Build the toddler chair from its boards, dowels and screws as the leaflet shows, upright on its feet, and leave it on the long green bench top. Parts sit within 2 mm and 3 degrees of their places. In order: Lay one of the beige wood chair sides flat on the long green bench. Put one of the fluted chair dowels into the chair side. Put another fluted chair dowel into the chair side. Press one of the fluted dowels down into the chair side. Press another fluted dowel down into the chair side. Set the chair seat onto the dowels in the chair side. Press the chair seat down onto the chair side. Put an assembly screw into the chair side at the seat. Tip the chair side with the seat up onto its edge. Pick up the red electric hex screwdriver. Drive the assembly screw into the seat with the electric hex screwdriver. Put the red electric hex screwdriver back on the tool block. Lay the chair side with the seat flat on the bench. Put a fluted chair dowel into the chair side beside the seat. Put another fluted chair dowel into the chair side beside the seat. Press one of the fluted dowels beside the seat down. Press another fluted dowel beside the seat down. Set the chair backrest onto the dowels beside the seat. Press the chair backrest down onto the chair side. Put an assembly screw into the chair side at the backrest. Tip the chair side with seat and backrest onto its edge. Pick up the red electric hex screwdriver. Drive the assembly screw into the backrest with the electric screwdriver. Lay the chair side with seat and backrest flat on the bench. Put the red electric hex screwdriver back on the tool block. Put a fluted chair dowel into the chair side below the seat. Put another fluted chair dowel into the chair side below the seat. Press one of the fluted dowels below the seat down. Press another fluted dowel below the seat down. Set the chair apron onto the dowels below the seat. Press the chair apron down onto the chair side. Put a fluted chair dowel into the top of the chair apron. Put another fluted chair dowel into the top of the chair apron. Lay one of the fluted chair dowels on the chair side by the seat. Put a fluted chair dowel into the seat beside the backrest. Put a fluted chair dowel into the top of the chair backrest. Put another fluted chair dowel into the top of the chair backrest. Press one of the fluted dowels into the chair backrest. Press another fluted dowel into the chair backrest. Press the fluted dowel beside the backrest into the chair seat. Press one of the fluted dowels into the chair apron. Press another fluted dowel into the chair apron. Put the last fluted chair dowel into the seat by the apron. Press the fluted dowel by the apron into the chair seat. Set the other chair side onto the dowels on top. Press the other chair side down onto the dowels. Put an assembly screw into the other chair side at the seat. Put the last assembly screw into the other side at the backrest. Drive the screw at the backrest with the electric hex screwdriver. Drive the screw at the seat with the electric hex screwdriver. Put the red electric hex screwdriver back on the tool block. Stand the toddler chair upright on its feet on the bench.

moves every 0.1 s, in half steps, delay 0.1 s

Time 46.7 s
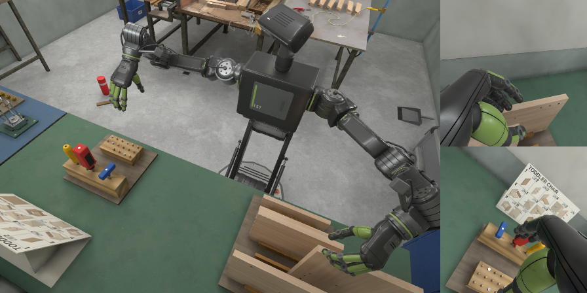C551 R428654428501600501457501410096t515488623i521606624m504606625r487607622l472604602e443658504 L575649296439574527541500591031t511477625i527431627m502431627r487429622l471429610e649653360

L601512463495498491500t502500500i497499500
L598520464497498492500t502500500i497500500
L596532465497500490500
L581536470497500492500i498500500
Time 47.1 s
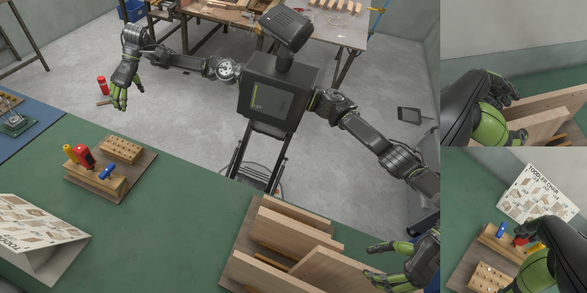C551 R428654428501600501457501410096t515488623i521606624m504606625r487607622l472604602e443658504 L600652286444579524540500592043t513482624i523424626m503424626r487424622l472423609e650651361

L545522484t501500500
L514506497
L501498503499500497500t501500500m501501500
hold
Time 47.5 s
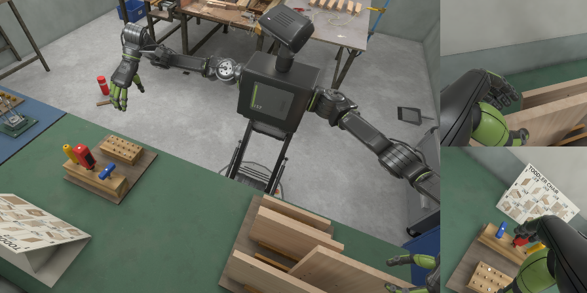C551 R428654428501600501457501410096t515488623i521606624m504606625r487607622l472604602e443658504 L611658281447581523540500592043t514482624i522424626m503424626r487424622l472423609e649649360

hold
hold
hold
L499498504
hold
